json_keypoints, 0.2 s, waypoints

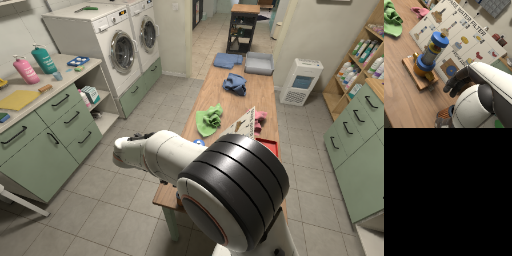R 306 435 123, 0 1 -100, 63 -78 -1, 64, tips 21 24 177, 34 110 178, 9 109 178, -14 57 94, -30 55 84. Camera 12 198 817, 62 33 -71, 47 -88 0
{"arm": {"points": [306.6, 434.6, 242.7, 279.7, 468.0, 122.9, 332.7, 402.4, 122.4], "thumb": [20.8, 23.6, 176.5], "index": [33.8, 109.5, 178.3], "middle": [8.7, 108.9, 178.3], "ring": [-14.3, 56.8, 93.7], "little": [-30.1, 55.4, 84.4]}}

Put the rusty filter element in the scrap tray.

{"arm": {"points": [288.4, 411.7, 243.2, 261.7, 445.3, 123.5, 314.5, 379.6, 122.9], "thumb": [20.5, 23.9, 177.3], "index": [34.3, 109.4, 178.2], "ring": [-14.4, 56.7, 93.7], "little": [-29.7, 55.5, 84.5]}}
